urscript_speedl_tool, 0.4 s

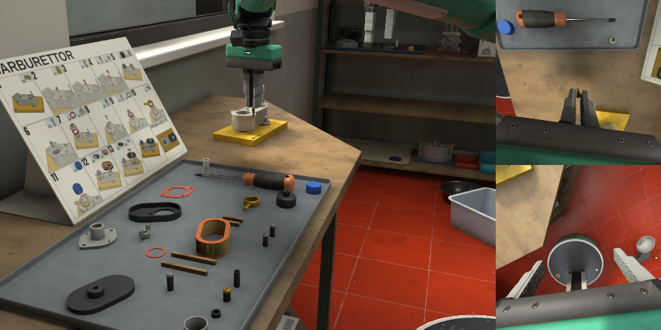R 336 145 1359, 0 100 0, 60 0 80, 110. L 14 258 1100, 0 100 -1, -86 1 52, 8. Base. Camera 404, 0 34 94, 100 -1 0

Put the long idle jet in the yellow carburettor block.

speedl(in_tool([0.000, 0.001, 0.000, 0.00, 0.00, 0.00]), a=5) # right
rq_move(0) # right
speedl(in_tool([-0.204, 0.109, -0.010, -0.01, -0.02, -0.22]), a=5) # left
rq_move(254) # left
set_base([0.000, 0.000, 0.000])
